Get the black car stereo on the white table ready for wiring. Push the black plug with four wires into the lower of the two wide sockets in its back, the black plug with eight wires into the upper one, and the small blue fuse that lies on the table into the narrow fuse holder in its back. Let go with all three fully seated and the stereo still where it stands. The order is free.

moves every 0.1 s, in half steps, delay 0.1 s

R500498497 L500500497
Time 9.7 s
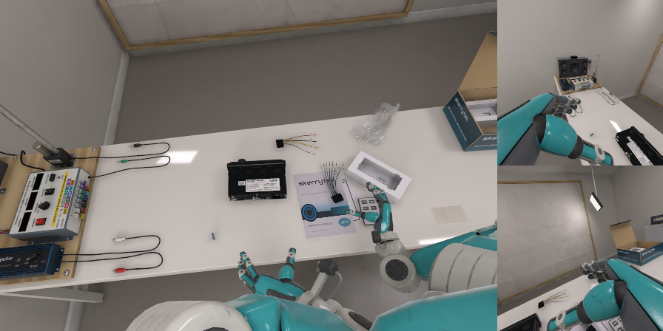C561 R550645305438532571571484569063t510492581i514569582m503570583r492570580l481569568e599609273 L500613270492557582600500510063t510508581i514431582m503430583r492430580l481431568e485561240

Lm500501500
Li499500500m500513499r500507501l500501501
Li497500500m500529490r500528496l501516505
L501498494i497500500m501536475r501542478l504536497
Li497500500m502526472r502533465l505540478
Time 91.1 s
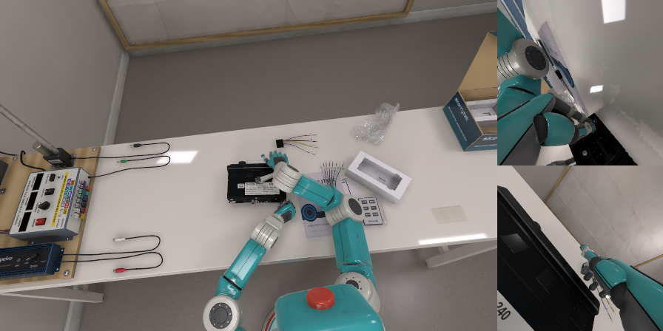C561 R506693352489598516495483598000t542563553i515553569m503555573r491549569l479545560e554689311 L512700324485554583401490489000t510475583i512469582m504471545r494473540l486473536e474677248

Rr501495498 L502498503
Rr501495498 L502498503
L502498503
hold
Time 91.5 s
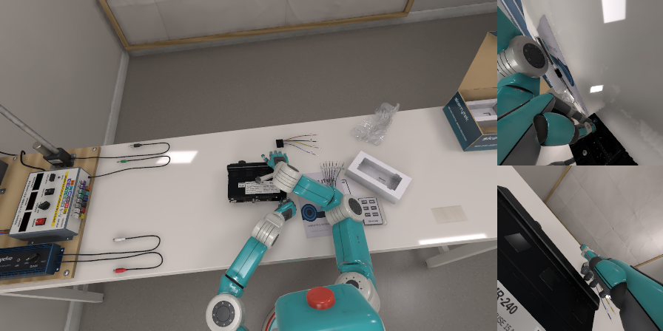C561 R506693352489598516495483598000t542563553i515553569m503555573r491553570l479545560e554689311 L513700325485554583401490489000t510475583i512469582m504471545r494473540l486473536e476677249

L500498497502500499500
Rr500491497 L500498497
Rr500490497
Lt500493498i500503499
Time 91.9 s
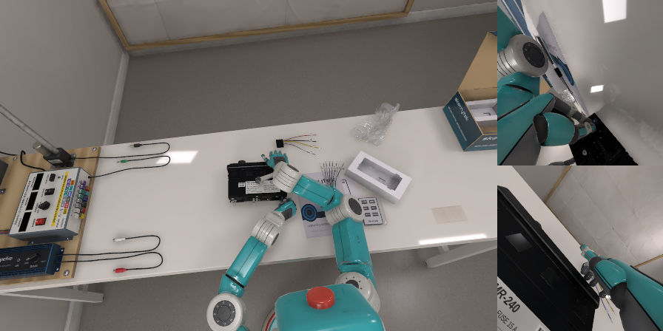C561 R506693352489598516495483598000t542563553i515553569m503556573r491554570l479545560e554689311 L513700326486554583401491489000t510475583i512469582m504471545r494473540l486473536e476678249

Rm501499500 Lt500498499i500501499
Rr500489496 L501498494t500501500i500499500
Lt500503500i500496501
Lt500504500i499493501
Lt500509499i498480501m500500502r500500501l500500501
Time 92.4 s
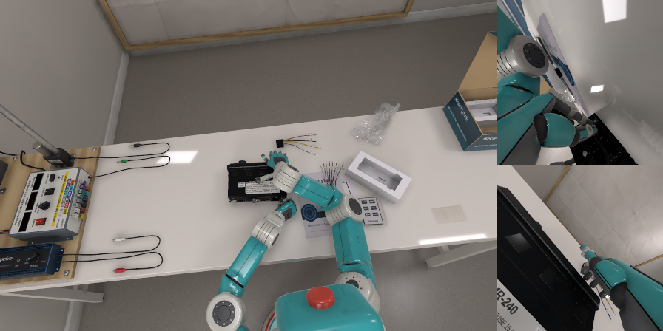C561 R506693352489598516495483598000t542563553i515553569m504555573r491552570l479545560e554689311 L513700326486554583401491489000t511479583i512471581m504471545r494473540l486473536e476678249

Rm499500500r501490496 Lt500507499i498477499m500500503
Li497473498r500500501
R502498496r501497499 Lt499501499i498483498r500500501l500500501
Rr501500501 Li500500501m500500501
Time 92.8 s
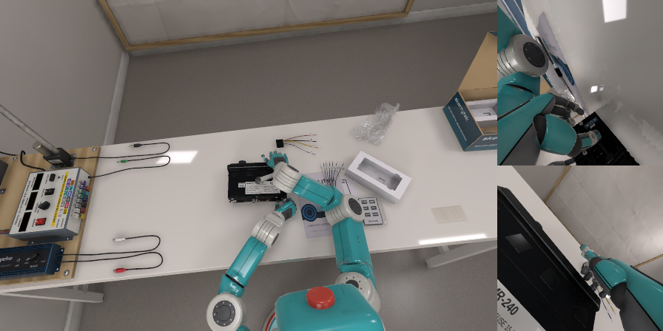C561 R506693352489598516495483598000t542563553i515553569m503555573r491546568l479545560e554689311 L513700326485554583401491489018t511486582i509445580m504471548r494473542l486473537e476678249

Rr500501501 Li500507503r500500501l500500501
R500496497r500502501 Lt498499500i500508502r500501502l500501501
R501494502r500502501 L502498489i500505501l500501501
R502488503r500503501 L503498483t498499500
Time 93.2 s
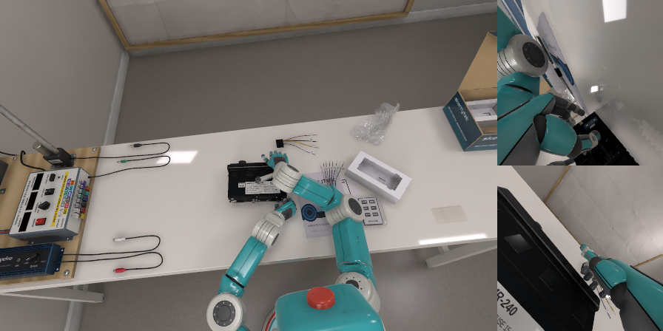C561 R506693352489598516495483598000t542563553i515553569m503555573r492548569l479545560e554689311 L513700326485554583401491489015t510486582i509451583m504471549r494474543l486474539e476678249

R501478502r500503501 L502496479
R500466500 L500492473t501500500
R499456498 L498490470t501500500
R500464497 L498492474
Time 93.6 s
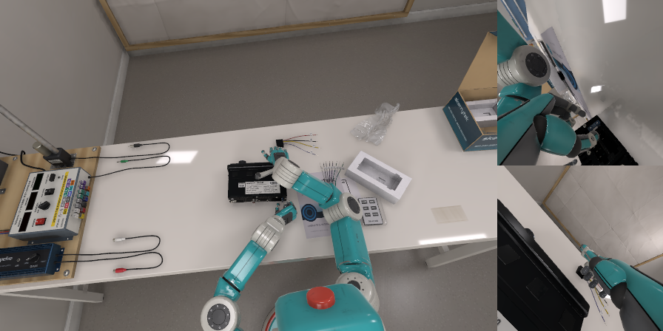C561 R506688353489598516495483598000t542563553i515553569m503555573r492551570l479545560e552687312 L512699322485554583401491489013t510485582i510453583m504471549r494474544l486474539e473676247

R502482496
L502498493
L501498494
L501498494
hold
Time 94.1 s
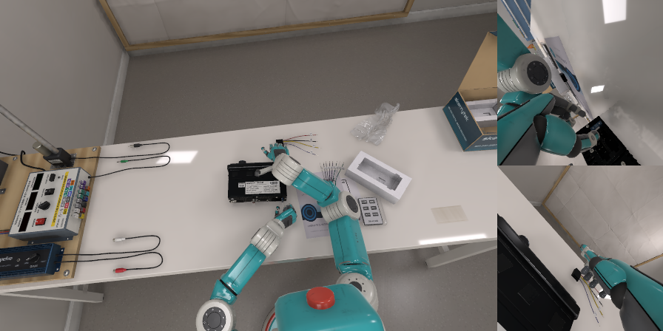C561 R506684353489598516495483598000t542563553i515553569m503555573r492551570l479545560e551685312 L512698320486554583401491489013t510485582i510453583m504471549r494474544l486474539e471675246

R502498499503500500500
R502494506508498497500
R506488518517494493500
R509478533528490487500
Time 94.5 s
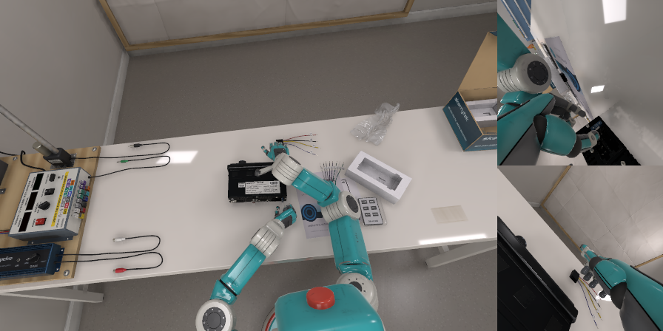C561 R506684355490598520494480598000t542563553i515553569m503555573r492551570l479545560e551685312 L512698320485554583401491489013t510485582i510453583m504471549r494474544l486474539e471675246

R517468547540488480500
R523458558552488469500e503496500
R533446565561488455500e500500500
R540434568571488438500e504500499
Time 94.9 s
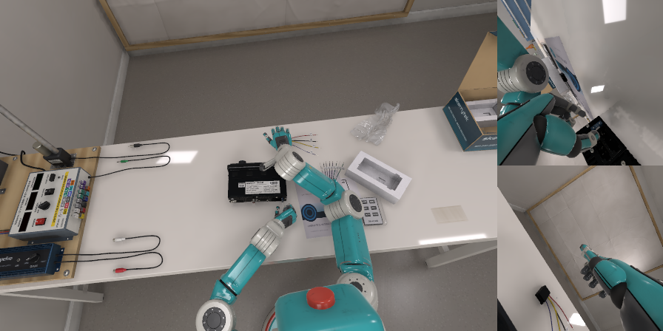C561 R511676367505587549479453586000t542563553i515553569m503555573r492551570l479545560e553683312 L512698320485554583401491489013t510485582i510453583m504471549r494474544l486474539e471675246

R546420563579492418500e507496500
R549408553583498400500e507496500
R547402540584504381500e507498500
R536402526586514363500e509498498
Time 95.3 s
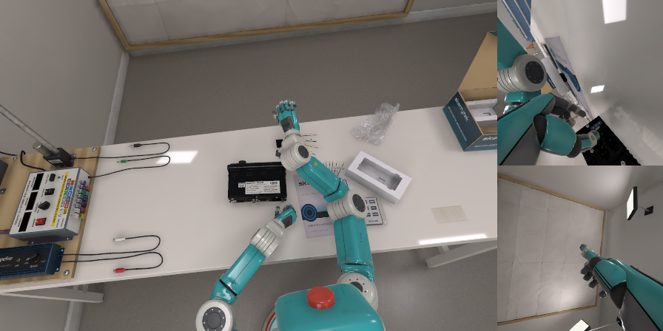C561 R521658381542532585439441552000t542563553i515553569m503555573r492551570l479545560e555683312 L512698320485554583401491489013t510485582i510453583m504471549r494474544l486474539e471675246

R520408510585524346500e509496498
R496424495584532334500e509494498
R471448484584536327500e507490500
R448476476581536326500e503490500
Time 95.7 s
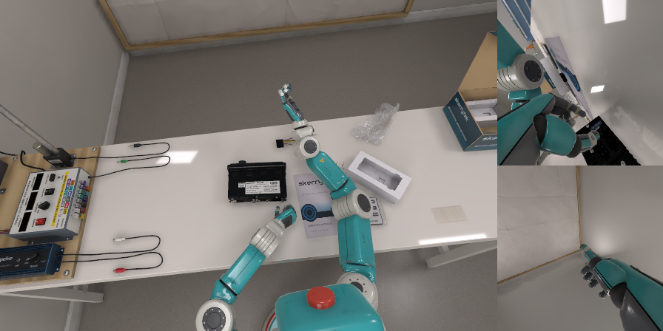C561 R523638383531430565413506549000t542563553i515553569m503555573r492551570l479545560e558681312 L512698320485554583401491489013t510485582i510453583m504471549r494474544l486474539e471675245

R433508472581532329500
R432534471580526335500
R442562478576518340500e497486502
R461582484571510346500e500484500
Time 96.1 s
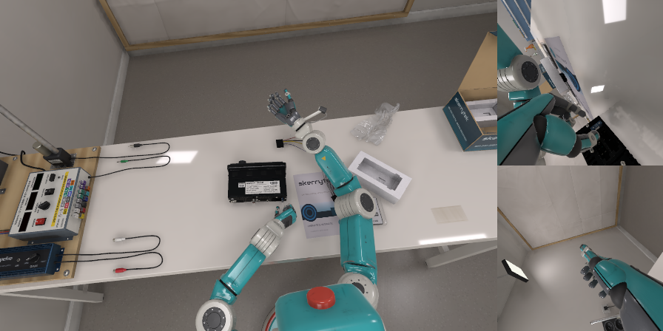C561 R508642378436425520470548583000t542563553i515553569m503555573r492551570l479545560e559679312 L512698320485554583401491489013t510485582i510453583m504471549r494474544l486474539e471675245

R485594489564502357500e497488502
R506600495553496367500e496494498
R525598497543490379500
R540588498531488393500
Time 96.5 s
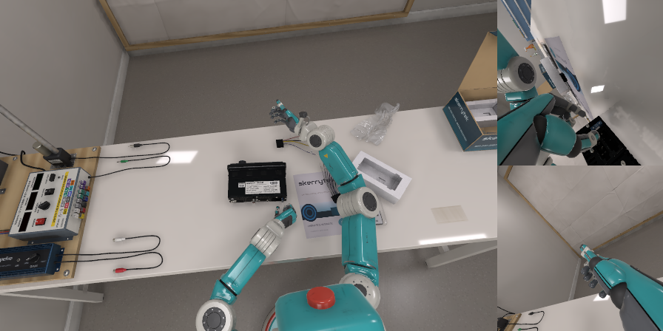C561 R505664377401512505507517598000t542563553i515553569m503555573r492551570l479545560e560677312 L512698320485554583401491489013t510485582i510453583m504471549r494474544l486474539e471675245

R546574496521486407500
R548560495514486425500
R542544494509488441500
R534530492505492456500
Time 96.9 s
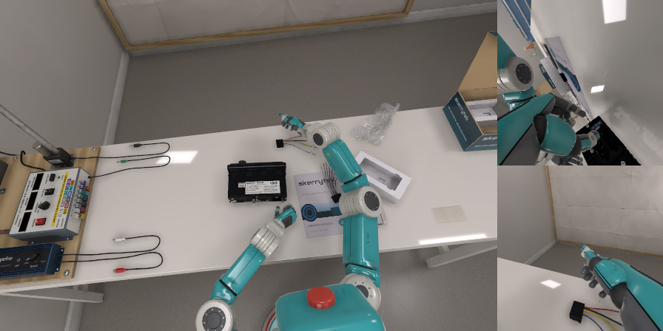C561 R515681377427568502502500600000t542563553i515553569m503555573r492551570l479545560e561675311 L512698320485554583401491489013t510485582i510453583m504471549r494474544l486474539e471675245

R521516492503494473500
R510506493
hold
R501500494500500500500
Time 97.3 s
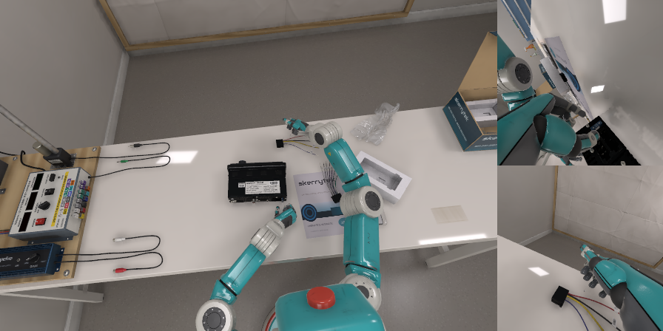C561 R519685377439579500499498600000t542563553i515553569m503555573r492551570l479545560e562674311 L512698320485554583401491489013t510485582i510453583m504471549r494474544l486474539e471675245

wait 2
Rt504497502i500501504m500499499
Rt508480513i498505510m500494498r500495498l501499500
Rt500459524i496511512m500481490r500485494l502492497
Rt477444526i495511509m501478482r501479484l505484489
Rt463449516i497509503m502483481r502482479l505484484
